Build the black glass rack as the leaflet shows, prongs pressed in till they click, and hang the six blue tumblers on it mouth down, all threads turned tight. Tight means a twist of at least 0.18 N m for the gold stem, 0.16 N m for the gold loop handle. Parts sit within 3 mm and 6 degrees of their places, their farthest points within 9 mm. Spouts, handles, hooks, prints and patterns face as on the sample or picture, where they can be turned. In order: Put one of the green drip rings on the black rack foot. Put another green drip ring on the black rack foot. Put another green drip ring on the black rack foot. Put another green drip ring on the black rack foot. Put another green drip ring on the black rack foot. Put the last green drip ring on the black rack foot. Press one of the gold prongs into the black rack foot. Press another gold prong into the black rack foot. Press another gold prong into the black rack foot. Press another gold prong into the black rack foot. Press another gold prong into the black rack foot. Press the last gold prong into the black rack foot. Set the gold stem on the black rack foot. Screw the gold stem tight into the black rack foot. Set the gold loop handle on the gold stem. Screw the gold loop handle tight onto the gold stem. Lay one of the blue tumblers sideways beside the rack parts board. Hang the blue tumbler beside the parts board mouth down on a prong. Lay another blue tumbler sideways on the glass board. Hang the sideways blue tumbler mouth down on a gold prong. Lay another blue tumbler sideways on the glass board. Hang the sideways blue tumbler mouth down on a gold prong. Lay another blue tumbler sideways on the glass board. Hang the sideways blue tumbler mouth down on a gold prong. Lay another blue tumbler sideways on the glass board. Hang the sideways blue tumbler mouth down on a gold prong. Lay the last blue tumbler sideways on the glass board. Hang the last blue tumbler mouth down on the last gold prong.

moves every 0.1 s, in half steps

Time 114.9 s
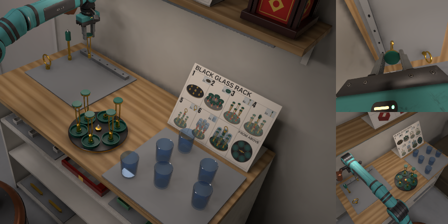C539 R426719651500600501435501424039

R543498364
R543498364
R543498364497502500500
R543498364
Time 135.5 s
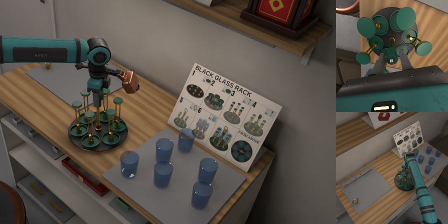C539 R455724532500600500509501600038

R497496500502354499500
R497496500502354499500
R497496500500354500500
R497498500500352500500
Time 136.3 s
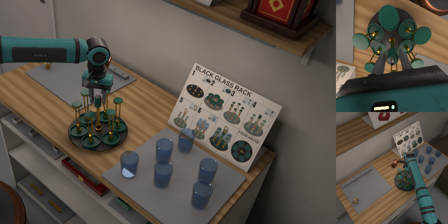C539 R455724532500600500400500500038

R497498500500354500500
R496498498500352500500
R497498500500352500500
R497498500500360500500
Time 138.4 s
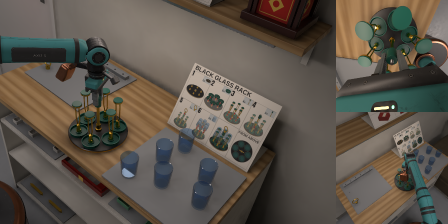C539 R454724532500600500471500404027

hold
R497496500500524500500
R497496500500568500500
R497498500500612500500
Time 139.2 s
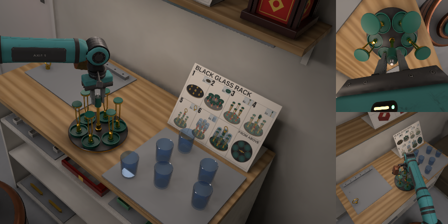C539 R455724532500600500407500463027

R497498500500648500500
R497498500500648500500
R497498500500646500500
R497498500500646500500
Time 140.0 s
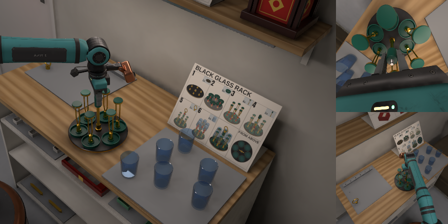C539 R455724532500600500472500596027

R496498501500646500500
R496498501500646500500
R496498501500646500500
R496498501500648500500
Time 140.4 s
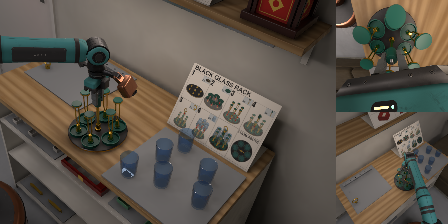C539 R455724532500600500551500586027

R496498501500648500500
R496498501500648500500
R496498501500648500500
R497498502500646500500
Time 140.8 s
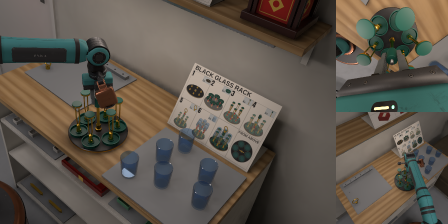C539 R455724532500600500598500520027

R497498502500646500500
R497498502500646500500
R497498502500648500500
R497498502500622500500
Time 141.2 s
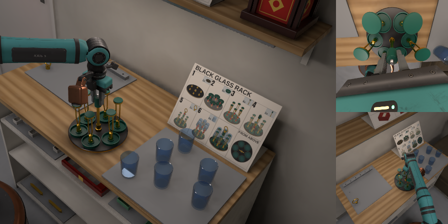C539 R454724532500600500581500441027

R498498501500578500500
R498498501500512500511
R498498501500442500500
R497498500500390500500
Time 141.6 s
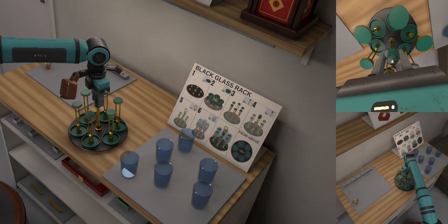C539 R455725532500600500565500424038

R496496498500364500500
R496496498500356500500
R497496500500354500500
R497496500502352499500
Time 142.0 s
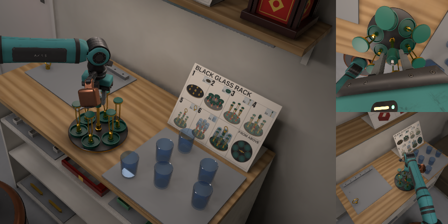C539 R454724532499600500600501492038

R497498500502352499500
R496496498500352497500
R496498498500352497500
R497496500500354497500
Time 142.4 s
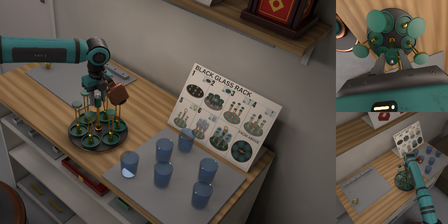C539 R454724532500600500573500569038

R497498500500354500500
R499498498500354500500
R499498498500352500500
R499496498502352499500
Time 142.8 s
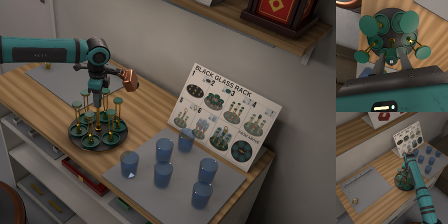C539 R455725532500600500499500600038

R497496500502352499500
R497496500502354499500
R497498500500354500500
R497498500500354500500
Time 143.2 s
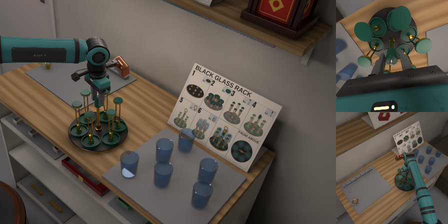C539 R455724532500600500425500566038

R497498500500352500500
R497498500501352502500
R497496500501352502500
R499498498500354500500
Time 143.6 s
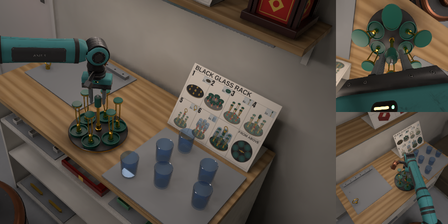C539 R454725532500600500401500489038

R499496498500354500500
R496496498500354500500
R497496500500352500500
R497498500500378500500
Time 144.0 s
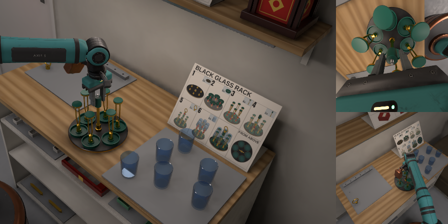C539 R454724532500600500441500420038

R497498500500422500500
hold
hold
hold
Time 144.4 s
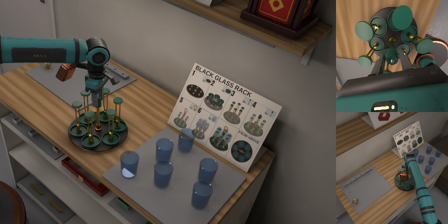C539 R454724532500600501471501404038

hold
R499498498500500500462
hold
hold
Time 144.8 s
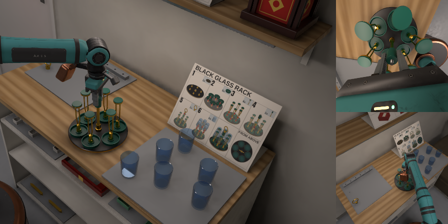C539 R454724532500600500471500404027

hold
R497496500500508500500
R497498500500546500500
R497498500500590500500
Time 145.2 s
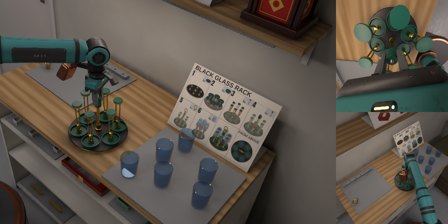C539 R454725532500600500460500408027

R497498500500626500500
R497498500500642500500
R497498500500646500500
R497498500500646500500
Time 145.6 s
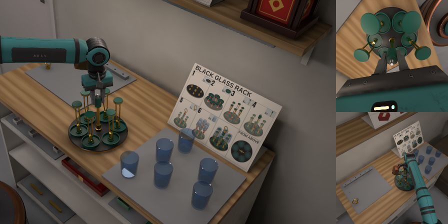C539 R455725532500600500407500463027

R497498500500646500500
R497498500500648500500
R497498500500648500500
R497498500500648500500
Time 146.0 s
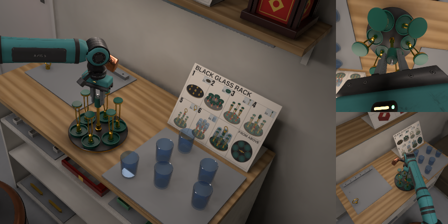C539 R455725532500600500410500544027

R497498500500646500500
R497498500500646500500
R496498501500646500500
R496498501500648500500
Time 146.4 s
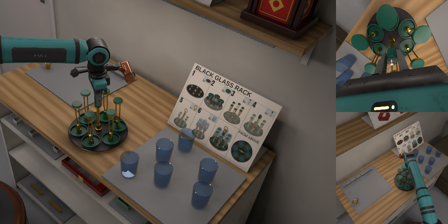C539 R455725532500600500471500596027

R496498501501648502500
R496498501501648502500
R496498501500648500500
R496498501500646500500
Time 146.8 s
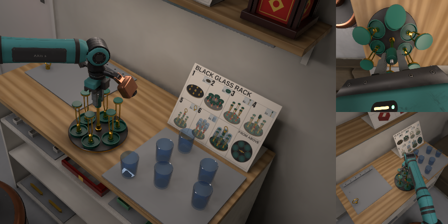C539 R455725532500600500552500586027

R496498501500646500500
R496498501500646500500
R496498501500648500500
R497498502500648500500
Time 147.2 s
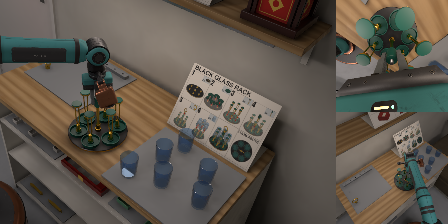C539 R455725532500600500598500520027

R497498502500648500500
R497498502500646500500
R497498502500646500500
R497498502500640500500
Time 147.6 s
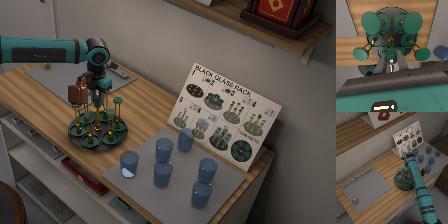C539 R454725532500600500581500441027

R498498501500602500500
R498498501500550500511
R498498501500474500500
R497498500500414500500
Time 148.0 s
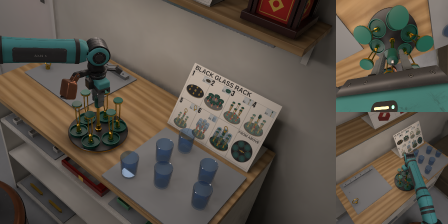C539 R455725532500600500565500424038

R496496498502372499500
R496496498502358499500
R497496500502354499500
R497498500499352498500
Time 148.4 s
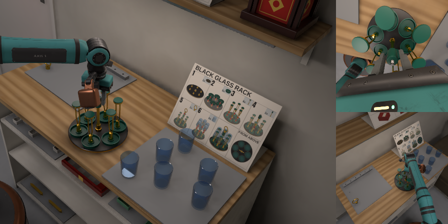C539 R454725532500600501600501492038

R497498500499352498500
R497496500499352498500
R497496500500354500500
R497496500502354499500
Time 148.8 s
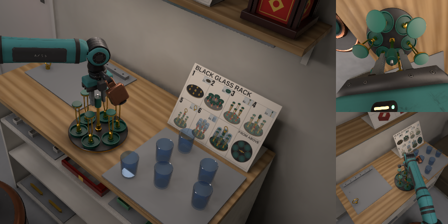C539 R455725532499600500573501569038

R497498500502354499500
R496498498502352499500
R496498498502352499500
R499498498500352500500
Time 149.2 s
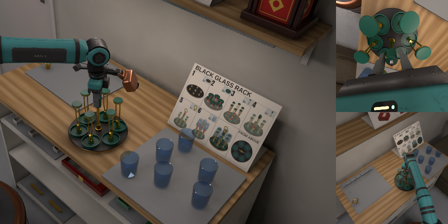C539 R454725532500600500498500600038

R499496498500354500500
R499496498500354500500
R497496500502354499500
R497496500502352499500
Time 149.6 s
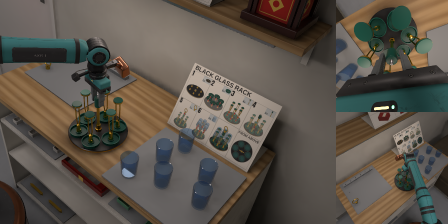C539 R455725532500600500425500566038

R497498500502352499500
R497498500500352500500
R497498500500354500500
R497498500500354500500
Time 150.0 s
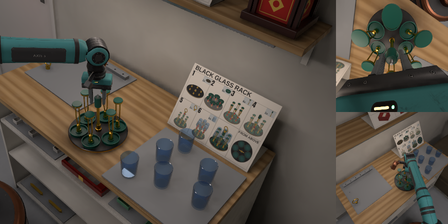C539 R454725532501600500401501489038

R499498498500354500500
R499498498498352501500
R499496498498352501500
R497496500498360501500
